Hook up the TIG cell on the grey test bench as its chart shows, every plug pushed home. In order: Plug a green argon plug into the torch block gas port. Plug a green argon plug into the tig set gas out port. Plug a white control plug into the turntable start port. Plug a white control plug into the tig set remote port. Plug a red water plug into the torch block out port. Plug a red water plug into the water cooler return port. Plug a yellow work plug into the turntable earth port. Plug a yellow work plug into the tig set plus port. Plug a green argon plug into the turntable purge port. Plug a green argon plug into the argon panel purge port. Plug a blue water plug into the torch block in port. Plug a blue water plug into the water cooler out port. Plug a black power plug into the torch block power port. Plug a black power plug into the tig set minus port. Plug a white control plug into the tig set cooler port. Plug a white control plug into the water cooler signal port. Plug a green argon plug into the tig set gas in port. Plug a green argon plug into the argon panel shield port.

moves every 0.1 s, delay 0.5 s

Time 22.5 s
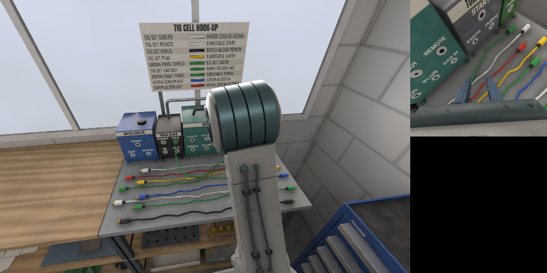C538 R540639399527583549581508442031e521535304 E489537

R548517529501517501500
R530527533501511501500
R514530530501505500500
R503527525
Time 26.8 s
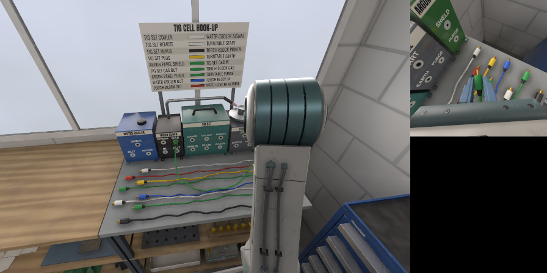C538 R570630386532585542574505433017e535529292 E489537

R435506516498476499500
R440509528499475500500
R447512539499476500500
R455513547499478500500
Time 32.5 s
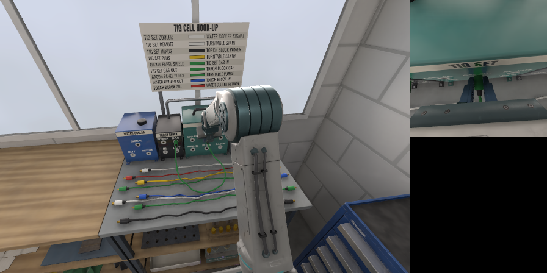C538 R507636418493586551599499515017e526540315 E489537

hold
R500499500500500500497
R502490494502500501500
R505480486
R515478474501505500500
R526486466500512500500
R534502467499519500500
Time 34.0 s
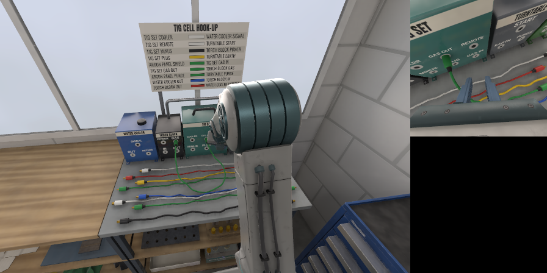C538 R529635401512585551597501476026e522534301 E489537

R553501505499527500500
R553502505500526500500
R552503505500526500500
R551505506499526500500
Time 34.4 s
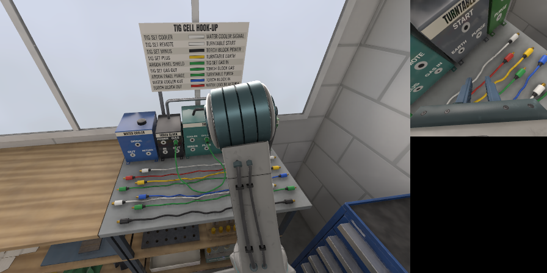C538 R551639400530586542580501440026e518538307 E489537

R549509508499526500500
R540520514500523500500
R528530522500518500500
R514533525500510500500
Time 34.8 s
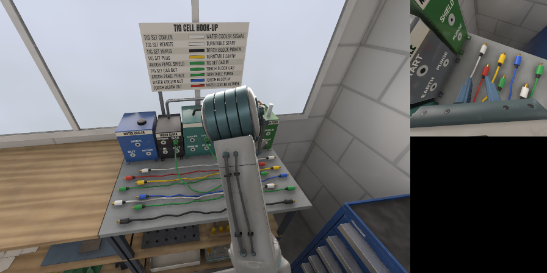C538 R574640402543586526551501414026e519545320 E489537

R505528522
R500516513
R499506505
hold
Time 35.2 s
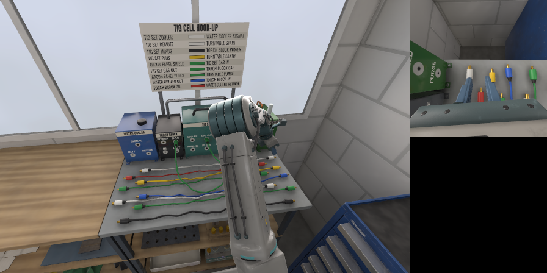C538 R593648409549587507515500401026e523560337 E489537

hold
R498505498500498499500
R497511497500497499500
R497514497
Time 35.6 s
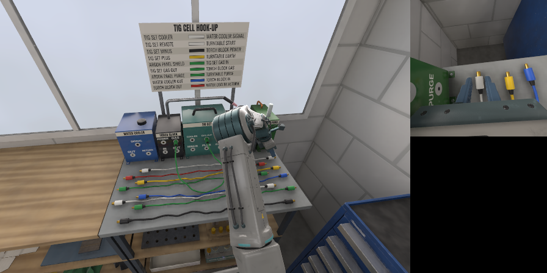C538 R595656415549587506512500401026e525568343 E489537

R500513499500499500500
R500510500
R500507500
hold
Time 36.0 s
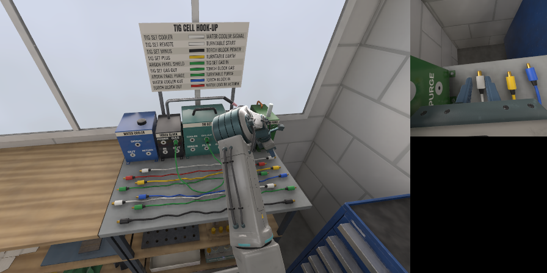C538 R594658414550586507514500401026e524568343 E489537

hold
R500500500500500500474
hold
hold
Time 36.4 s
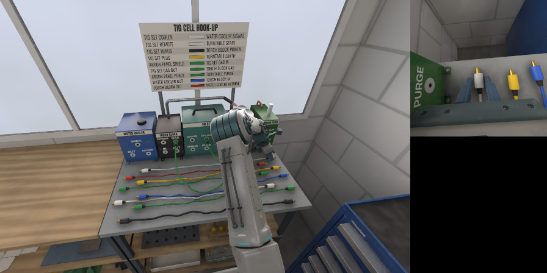C538 R594662414550586507515500401026e523570344 E489537

hold
hold
hold
R498488493
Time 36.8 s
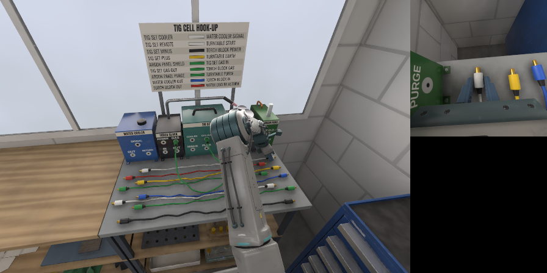C538 R594663414550586507515500401017e523570344 E489537

R495476487500499500500
R492470484500493500500
R491473485500487500500
R491478488500481500500
R490482490500477500500
R489485491499475500500
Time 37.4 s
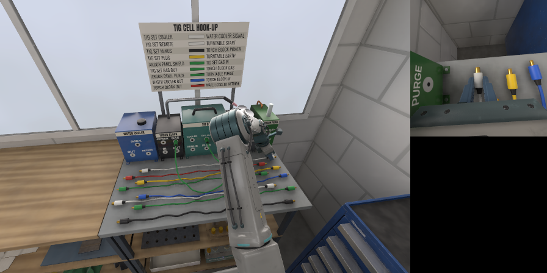C538 R592656411550586509517500401017e522566341 E489537

R488486491499474500500
R486487491500474501500
R485489491500475501500
R483490492500475501500
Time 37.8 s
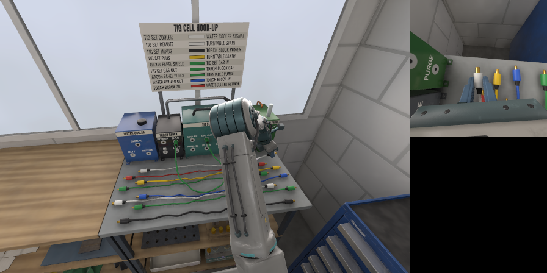C538 R589648406546586521540500409017e524552329 E489537

R481491494499474500500
R480490496500474500500
R479490499500475501500
R479491503500475501500
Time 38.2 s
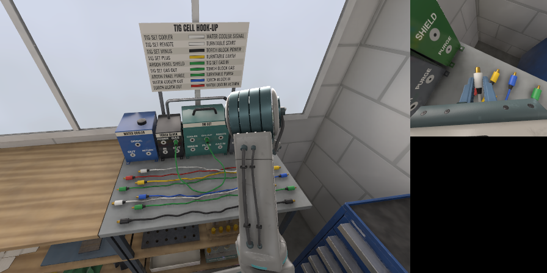C538 R583643402535586536572500430017e532541317 E489537

R478492506499474501500
R479493509500474500500
R480494512500475500500
R480498518500478501500
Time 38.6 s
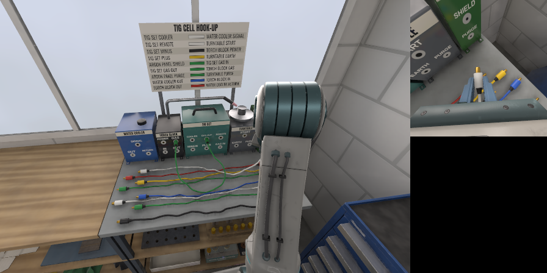C538 R575639400520586546592500461017e542535307 E489537

R482501523500482501500
R487505527500489501500
R491507526
R495505516500500500500
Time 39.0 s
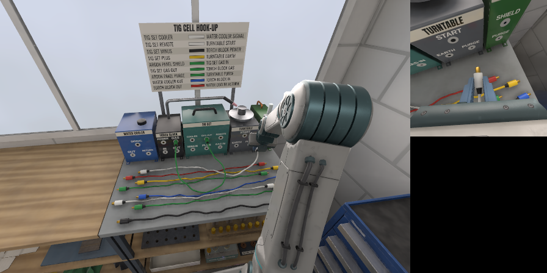C538 R566635404502587550600499498017e553535304 E489537

hold
R500499500
hold
hold
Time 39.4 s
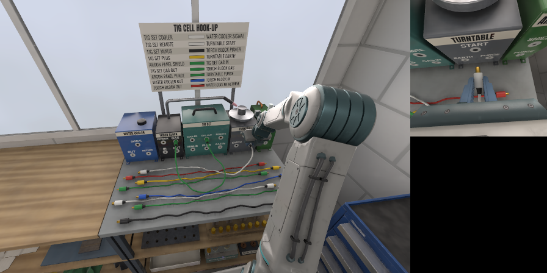C538 R559637415492587549599500515017e558540311 E489537

hold
hold
hold
R500498501501500500500
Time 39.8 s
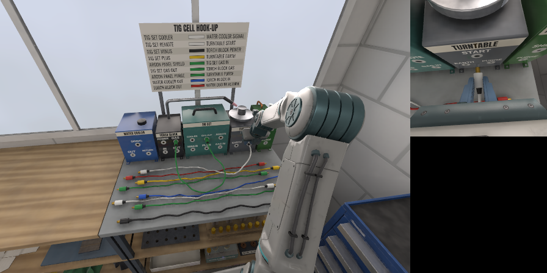C538 R559637416493587549599500515017e557541312 E489537

R500496503
R500495504501500500500
R499495504501500500500
R499496504
R499498505
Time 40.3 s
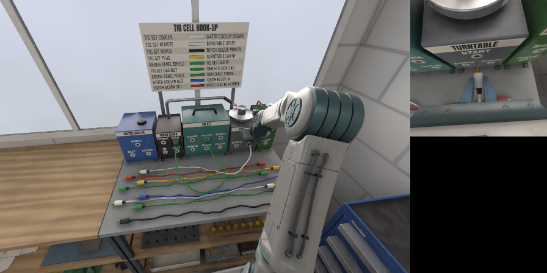C538 R559637416493586550599500515017e558541312 E489537

R499500506
R500501506
R500502505
R499503505
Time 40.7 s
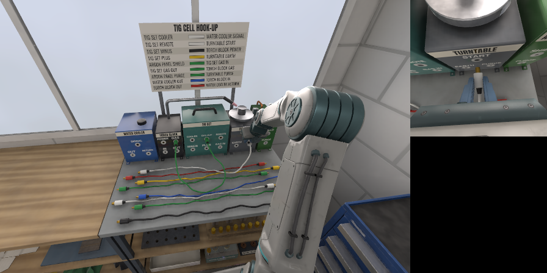C538 R559635418493586551599500515017e557541313 E489537

R499502505
R499501505
R500501505
R499500505
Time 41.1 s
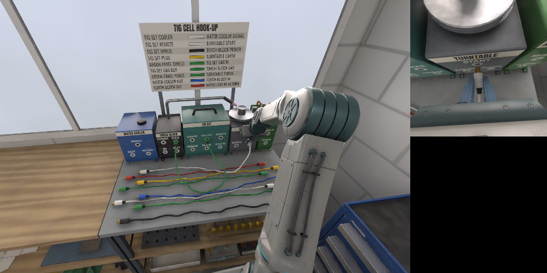C538 R559636420493586551599500515017e557542314 E489537

R499500506
R499500507
R499500508
R499500508
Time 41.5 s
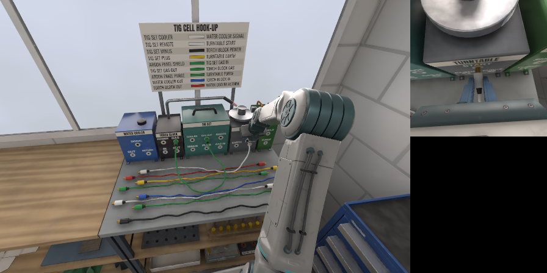C538 R559636422493586551599500515017e557543316 E489537

R499500509
R499500509
R499500510
R498500508
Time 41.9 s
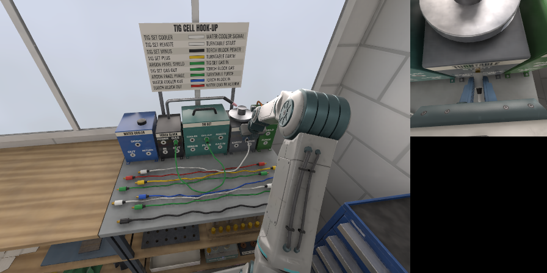C538 R558636424493586550599500515017e557544318 E489537

R498500510502500500500
R498500511
hold
R500502502500500500500 B500500500
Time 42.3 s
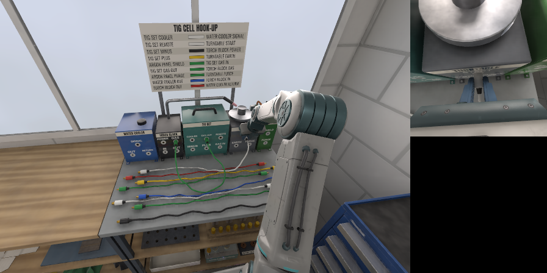C538 R558636425493587550599500515017e557545320 E489537

R499501502501500500500
hold
hold
hold
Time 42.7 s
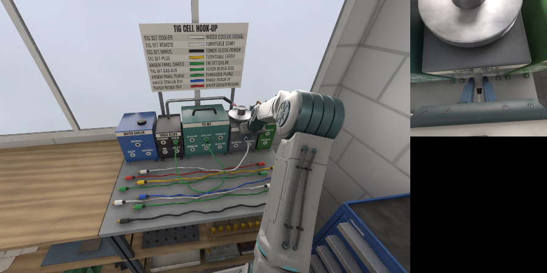C538 R558636426492587549599500515017e556545320 E489537

hold
R500500501500500500500
hold
hold
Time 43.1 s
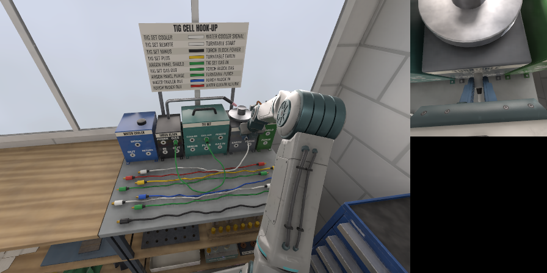C538 R558636425493587549599500515017e556545319 E489537

hold
hold
R500500500
hold
hold
hold
R500500500500500500514
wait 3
R500496498501500500497
R500485491502500500500
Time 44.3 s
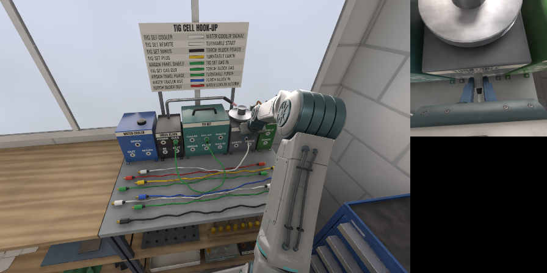C538 R558636425493587549599500515023e556545319 E489537

R497475481502499500500
R490471468501496500500
R479479459500492500500
R465495457500487500500
R452508461499482500500
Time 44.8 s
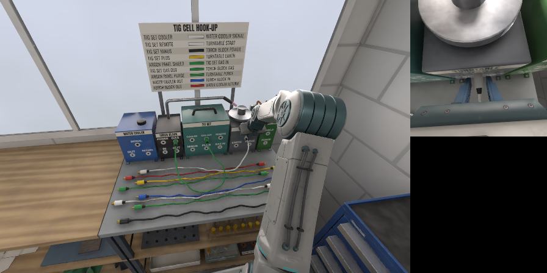C538 R558634423493586550599500515028e556543316 E489537

R443512469499479500500
R437508476499478500500
R434504482500478500500
R432502487500478500500
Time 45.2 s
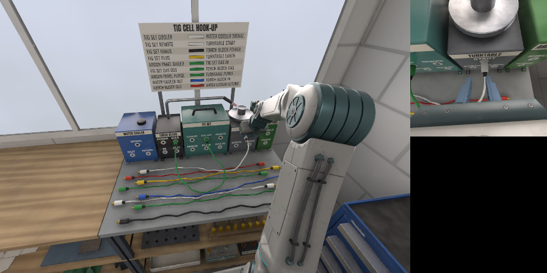C538 R552625410489585551597499523028e554534301 E489537

R432501489499479500500
R433500489499479500500
R433500489500479501500
R434500488500478501500
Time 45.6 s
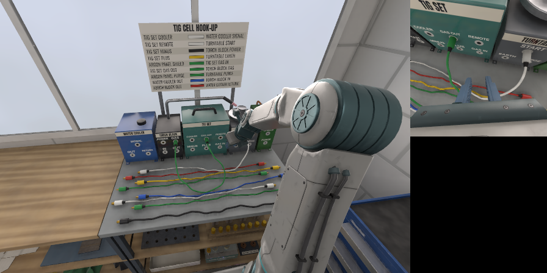C538 R528629397475586545586499551028e551532298 E489537

R434500488499478500500
R434500488499478500500
R434502488500479500500
R435504488500479500500
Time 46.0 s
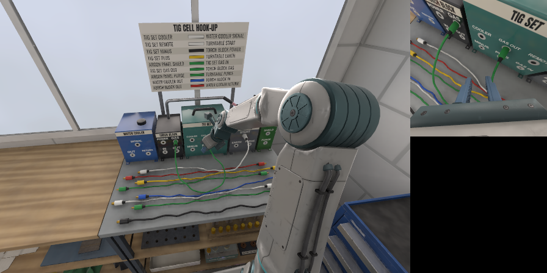C538 R499630392463586534566499575028e548534303 E489537

R435509487500479500500
R438517488500479500500
R444528490500480500500
R453537496500483501500
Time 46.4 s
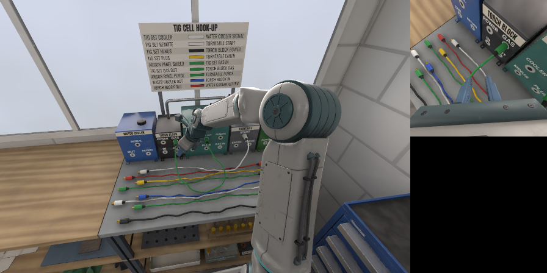C538 R468630386453587518535499594028e542539313 E489537

R466542507500488501500
R479541515500493500500
R490533518
R496522516
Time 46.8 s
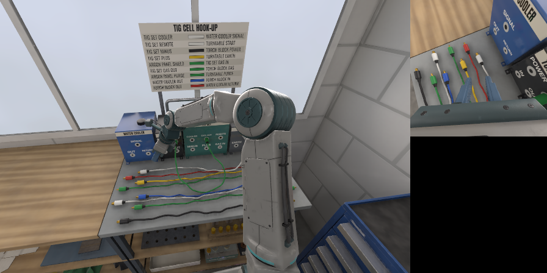C538 R442637381451587503505499600028e531549327 E489537

R500510509
hold
R500500500
hold
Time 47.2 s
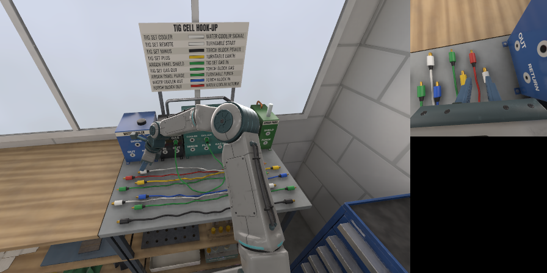C538 R431653385451587496492500600028e522564340 E489537

R500502500
R498505500500499501500
R497509500500498501500
R498512500
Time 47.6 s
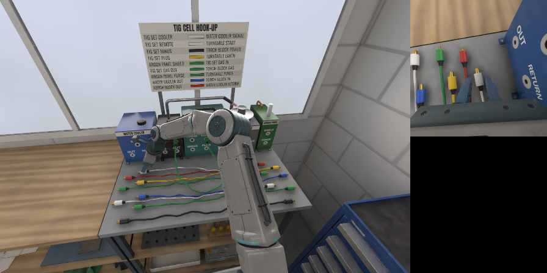C538 R430656388451587497493500600028e521567342 E489537

R499512499
R500509499
R500506500
hold
